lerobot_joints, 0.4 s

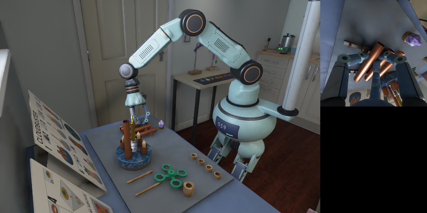R joints 29 41 85 27 59 -134, 486 -191 34, 2 36 -93, 2 93 36, 16, tips 0 -20 146, 14 11 146, -2 10 140. Torso joints 273. Base. Camera 896 515 509, -54 -72 -43, -80 60 1
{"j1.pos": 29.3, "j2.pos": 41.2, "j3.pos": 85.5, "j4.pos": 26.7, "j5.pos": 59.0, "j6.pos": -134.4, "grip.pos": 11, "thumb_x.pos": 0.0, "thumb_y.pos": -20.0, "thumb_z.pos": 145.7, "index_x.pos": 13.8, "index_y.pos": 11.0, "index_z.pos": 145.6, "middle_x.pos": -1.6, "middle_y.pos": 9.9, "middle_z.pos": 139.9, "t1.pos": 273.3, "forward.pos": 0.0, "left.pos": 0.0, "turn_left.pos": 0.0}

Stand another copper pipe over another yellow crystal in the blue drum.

{"j1.pos": 29.6, "j2.pos": 38.1, "j3.pos": 85.6, "j4.pos": 30.3, "j5.pos": 63.0, "j6.pos": -127.9, "grip.pos": 0, "thumb_x.pos": 1.0, "thumb_y.pos": 4.7, "thumb_z.pos": 131.8, "index_x.pos": -11.7, "index_y.pos": -6.7, "index_z.pos": 125.9, "middle_x.pos": 10.3, "middle_y.pos": -5.9, "middle_z.pos": 127.4, "t1.pos": 273.4, "forward.pos": 0.1, "left.pos": 0.0, "turn_left.pos": 0.0}
